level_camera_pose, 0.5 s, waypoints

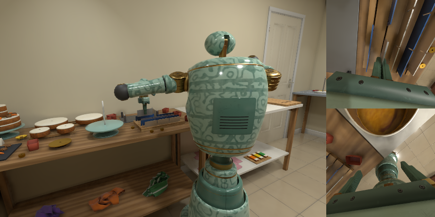R 342 192 1128, 0 100 0, 100 0 -9, 110. L -145 281 1111, 0 100 0, 41 0 -91, 3. Base. Camera 1222, -1 22 97, 100 3 0
R585548532500600500600500491110 L464570528500600500541500409003 B500500500

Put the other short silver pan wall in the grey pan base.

L441563541500600500471500404000
